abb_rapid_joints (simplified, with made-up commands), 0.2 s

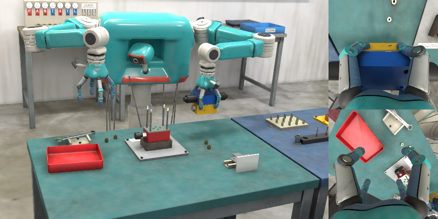R joints 77 56 -59 93 -89 100 132, 496 -253 220, -1 -1 -100, -18 98 0, 103, tips 0 -58 123, 58 0 123, 0 58 123, -58 0 123. L joints 74 57 -69 118 -93 88 41, 390 196 145, -1 1 -100, 82 -57 -1, 76, tips 0 45 123, 45 0 123, 0 -44 123, -44 0 123. Torso joints 471. Base. Camera 1971 -357 707, -92 22 -34, 22 97 5
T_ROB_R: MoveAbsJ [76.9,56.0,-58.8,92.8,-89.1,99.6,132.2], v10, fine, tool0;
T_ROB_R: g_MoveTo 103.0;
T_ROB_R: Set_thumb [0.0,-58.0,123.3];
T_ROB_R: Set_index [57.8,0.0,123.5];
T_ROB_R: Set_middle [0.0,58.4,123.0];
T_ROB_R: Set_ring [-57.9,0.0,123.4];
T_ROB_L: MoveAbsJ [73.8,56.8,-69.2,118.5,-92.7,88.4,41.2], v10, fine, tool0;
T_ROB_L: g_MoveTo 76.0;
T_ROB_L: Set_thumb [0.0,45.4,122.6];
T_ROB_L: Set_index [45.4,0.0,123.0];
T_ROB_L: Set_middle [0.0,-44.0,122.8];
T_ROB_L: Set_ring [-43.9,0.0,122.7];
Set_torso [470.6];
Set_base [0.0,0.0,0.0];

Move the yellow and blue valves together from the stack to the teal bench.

T_ROB_R: MoveAbsJ [76.9,56.1,-58.8,93.1,-89.1,99.5,132.3], v10, fine, tool0;
T_ROB_R: g_MoveTo 103.4;
T_ROB_R: Set_thumb [0.0,-58.2,123.3];
T_ROB_R: Set_index [58.0,0.0,123.2];
T_ROB_R: Set_middle [0.0,59.0,123.4];
T_ROB_R: Set_ring [-58.2,0.0,123.4];
T_ROB_L: MoveAbsJ [69.5,54.8,-72.1,117.3,-98.7,85.3,41.2], v300, fine, tool0;
T_ROB_L: g_MoveTo 61.1;
T_ROB_L: Set_thumb [0.0,9.4,110.0];
T_ROB_L: Set_index [-5.6,-2.0,99.0];
T_ROB_L: Set_middle [0.0,7.1,97.0];
T_ROB_L: Set_ring [7.1,-2.0,97.7];
